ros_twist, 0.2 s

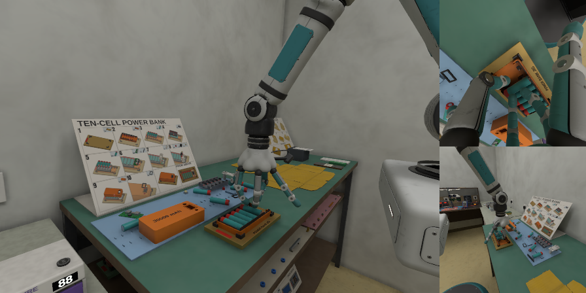R 447 -18 61, 0 1 -100, 12 99 1, 28, tips 0 -21 147, 109 -35 132, 13 19 147, -13 18 147, -111 -36 131. Base. Camera 221 526 305, 53 -83 -16, -84 -54 3

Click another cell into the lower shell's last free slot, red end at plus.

twist: {linear: {x: -0.002, y: -0.002, z: -0.032}, angular: {x: -0.04, y: 0.01, z: -0.02}}
gripper: {position: 0.027}
thumb: {thumb_x: 0.000, thumb_y: 0.000, thumb_z: 0.000}
index: {index_x: -0.007, index_y: 0.000, index_z: 0.007}
middle: {middle_x: 0.000, middle_y: 0.000, middle_z: 0.000}
ring: {ring_x: 0.000, ring_y: 0.000, ring_z: 0.000}
little: {little_x: 0.000, little_y: 0.000, little_z: 0.000}
cmd_vel: {linear: {x: 0.000, y: 0.000}, angular: {z: 0.00}}
